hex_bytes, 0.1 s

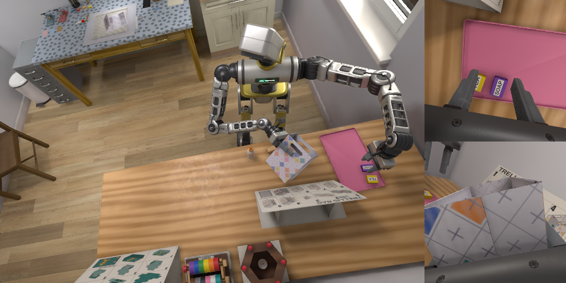R 226 1021 418, 60 -6 -80, -62 -67 -41, 80. L 524 1041 344, -12 99 -6, -9 5 99, 48. Base. Camera 1178, -14 89 44, 99 16 0

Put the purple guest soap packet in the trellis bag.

8008008008008008004A27127918F37D57B38AA90D800800800
